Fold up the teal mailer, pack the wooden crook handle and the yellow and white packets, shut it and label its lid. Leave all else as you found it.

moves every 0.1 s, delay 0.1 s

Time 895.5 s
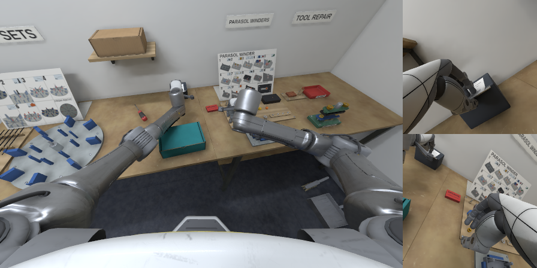C552 R536621370500600507506493600026t515530634i525572635m506572635r489572632e611595302 L461636449489581558515559420010t516462634i525437635m506435635r488437632e442603317 E500552

Lt501496500m500501500r500505500
Lt501495500m500500499r500501499
Lt500498499i500501500m500502499r500502499
Lt501493498i500504499m500504499r500503499
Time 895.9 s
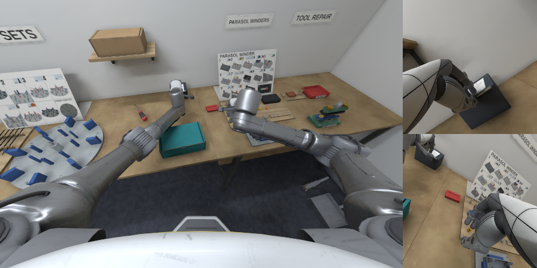C552 R536621370500600507506493600026t515530634i525572635m506572635r489572632e611595302 L461636449489581558514559420007t517460635i525436635m506437636r488441632e442603317 E500552

Lt501492497i500505499m500505499r500503499
Lt500493498r500503499
Lt500495498r500504498
Lt500496499i499503499m500505498
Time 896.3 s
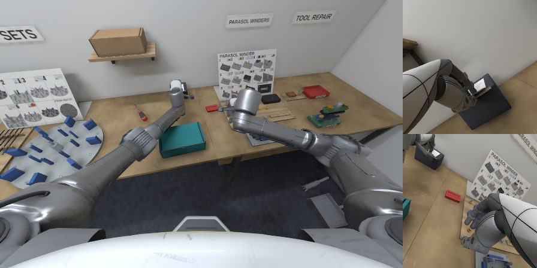C552 R536621370500600507506493600026t515530634i525572635m506572635r489572632e611595302 L461636449489581558514559421001t518456634i525438635m507438636r488441632e442603317 E500552

Lt500495499i499504499
Lt500493498
Lt500492497i499505498m500506497
Lt500491497i499506498m499507497
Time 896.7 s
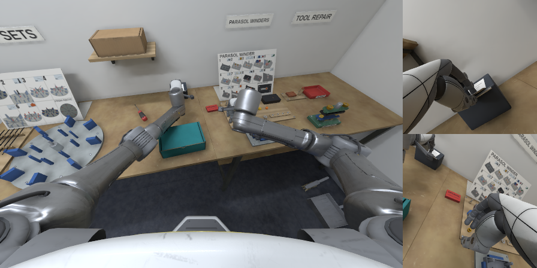C552 R536621370500600507506493600026t515530634i525572635m506572635r489572632e611595302 L461636449489581558514559421001t518455634i524439635m507438636r488441632e442603317 E500552

L500500497t500491497
L501497492t500492497
L503492485t499491497r501504498
L503484479t499491497i499507497
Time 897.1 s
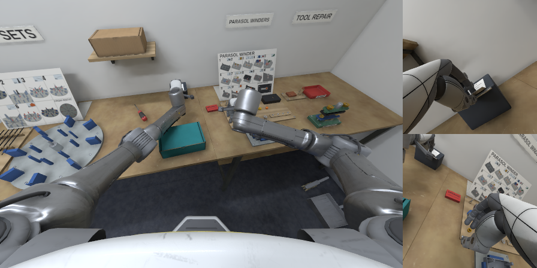C552 R536621369500600507506493600026t515530634i525572635m506572635r489572632e611595302 L461635447489581558514559420000t518454633i524439635m506440635r488442631e441604316 E500552

L503474477t499492497
L502466481t499493497r500499501
L501461486t498493497e491499500
L501461491t498493497e494494505
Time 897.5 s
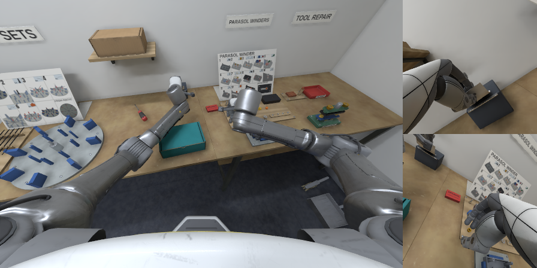C552 R536621370500600507506493600026t515530634i525572635m506572635r489572632e611595302 L463623440489581558515559421000t518453633i524440634m506441635r489444631e436611311 E500552

L501463494t498493497r500501500e498492507
L500473497t498493497e499492507
L500487498t498493498
Lt498493498
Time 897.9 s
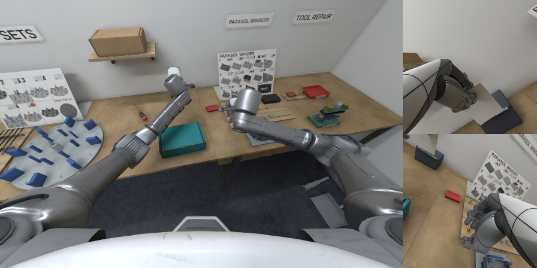C552 R536621370500600507506493600026t515530634i525572635m506572635r489572632e611595302 L463610438489581558515559420000t518454633i524441634m506442634r489445631e433608313 E500552

L499499499t497493498r500501500
Lt497493497
R497499498t500501500r500499500 L500498492498503500500t497493497
R492499496500498500500t500507498i500496499m500498499 L502497481495509500500t497493497
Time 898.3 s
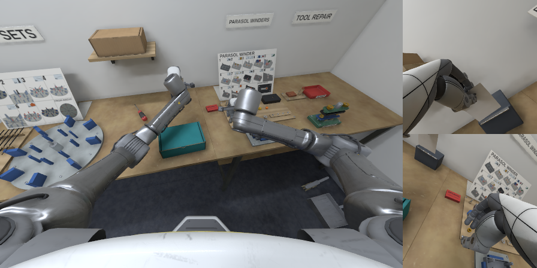C552 R536621370500600507506493600026t515530634i525572635m506572635r489572632e611595302 L463610437489581557514558420000t518454633i524441634m506442634r489445631e433608313 E500552

R487499495500497500500t500502500i500498500m500498500r500498500 L502495469492515500500t497493498r500501500
R483499495500497500500t500508498i500496499m500498499 L502494458489521501500t497493498e460504489
R481499494500496500500t499496502i500501501m500500501r500498500 L504493452487525501500t496493497e453497490
R479500493500495500500t499497501 L506493448486528501500t496493497r500499500e452491491
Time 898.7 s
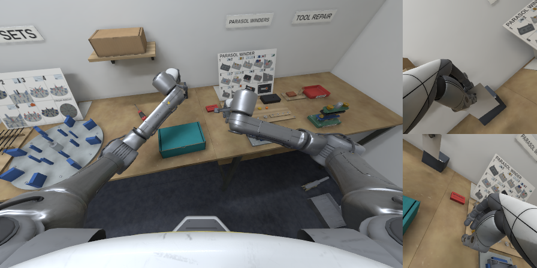C552 R530621368500600507502493600017t516536633i525568635m506570635r489570631e609596304 L465608423502588548492548412000t518454633i524441634m506442634r489446631e422611308 E500552

R476500493501495500500t500507498i499495499m500497499r500497500 L507494444487530500500t496493497e452489490
R475500493501495500500t500501500i500499500m500499500r500498500 L508496441490531499500t496493498e453489486
R474500492500494500500t500502501i500496500m500496500r500496500 L507498440495531496500t496493498r500501500
R474500492500494500500t500499502m500497501 L506500441501530492500t496493497m500504498
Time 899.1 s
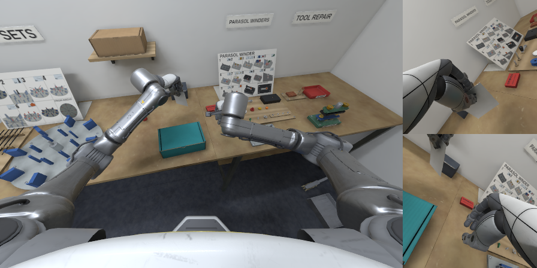C552 R520622365500600507494493600016t516536633i524567635m506568635r489567631e603597307 L469607398518594530454535419000t518454633i524441634m506442634r489445631e402609302 E500552

R474500492500494500500t500503500i500496500m500495500r500496500 L505503443506529489500t496493497
R474501492500494500500t501507498i500496499m500498499 L505504445509528487500t496493497r500499500
R475501492500495500500t502518494i499490497m500495498r500497500 L505505448510527486500t496493497e467501462
R478500493500495501500t500501500i500498500m500497500 L505506451510525486500t496493497e473499467
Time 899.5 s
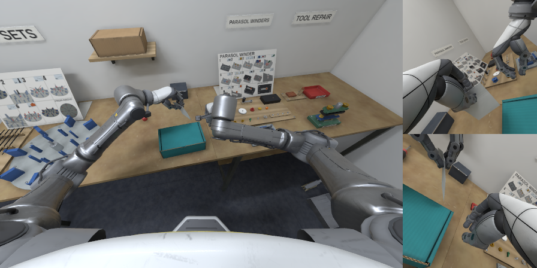C552 R508622362499600507485493599007t517540633i524562635m506564635r489563632e596599310 L473608374544586527431551448000t518454633i524441634m506442634r489446631e384610287 E500552

R481500494500495501500t499498502i501500501m500497501r500498500 L504506457509522487500t496493497r500501500e481499474
R483500494500496500500t499496502i500502501m500501501 L503507465507518489500t496493497
R486499495500497500500t499497501m500500501r500498500 L502511476504512492500t496493497
R488500496500497500500t500501500i500497500m500496500r500495500e493498505 L500516489502506496500t496492497r500499500
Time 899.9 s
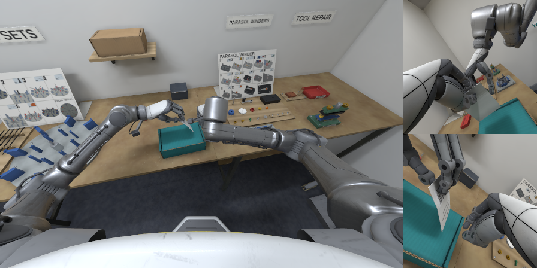C552 R500623360499600507479493597003t517542634i525561635m506561635r489561632e590600313 L475611357565573521430568477000t518454633i524441634m506442634r489446631e376611274 E500552

R491500496t500503501m500495500r500495500 L495518495t496492498
R494499497500499500500i500496500m500494499 L489516496t496492498
R491501496500499501500t501504500i500496500m500497500 L485516495t496492497r500501500
R483505494t501512496i499494498m500496499 L484518494t496493497
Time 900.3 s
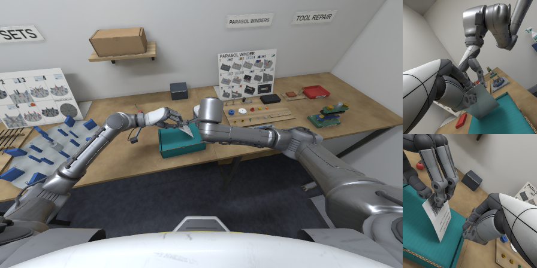C552 R495623359499600507476493597000t517544635i525557635m506556635r489556632e587599314 L472619354567572520431570480000t518454633i524441634m506442634r489445631e376614269 E500552

R475509493t503526488i497485494m499492496 L485520495t496493497
R468512491t504531485i496483492m499491495 L487522496t496493497r500499500
R467515490t502521491i497487495m500494497 L490522497t496492497
R473519491t502509496i497493497m501499500e476507500 L494521498t496492497i500505498
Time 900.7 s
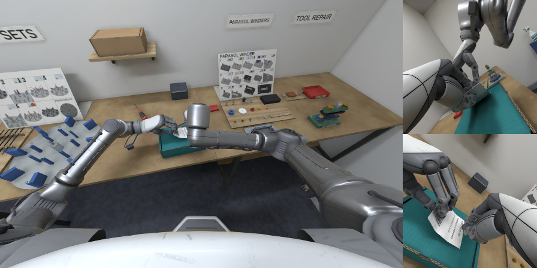C552 R483628356498600506476493597000t519550633i527556635m506551633r489556632e577602315 L466628352567571520431570480000t518454633i524441634m506442634r489446631e376617263 E500552

R483519494t500499499i498497499m501502501 L498515498t496492497r500501500
R492517497t500498500i500498499m500503501 L501506498t496492497
R498512498 Lt496492497
R500508498t501508497i499495498m500501500 Lt496492497
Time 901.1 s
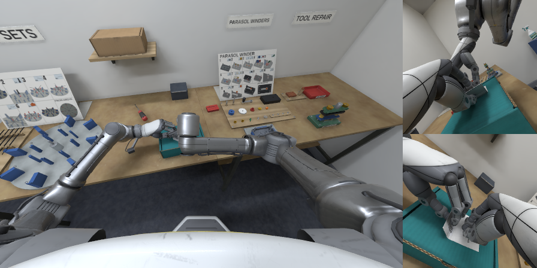C552 R477634355498600507476493597000t518547633i526556635m506552634r489556632e570605314 L464634352567572520431570480000t518455633i525442634m506442634r489445632e377619261 E500552

Rt505523489i496486494m499496498 Lt496491497i499504499
Rt508537478i494478488m499491495 L500499500t496491497
Rt508537477i494477488 Lt496491497r500502499
R501503498t508536478 L501498500t498496498i500502499m500502499r500501499
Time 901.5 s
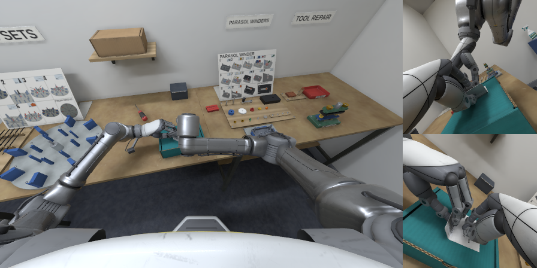C552 R476634355497600508476492597000t519551632i526556635m504547631r489555631e570606314 L464634352567572520431570480000t518455633i524441634m506442634r489444632e377619261 E500552

R500496499t504535479i494475488 L502496500t500500499i500500499m500501500r500501500
R504492501t504533479i493475487 L503495500t500500499m500499500r500499500
R514490502t504532480 L503495499t500501500i500499500
R521494503t504531480i493472486 L504496499
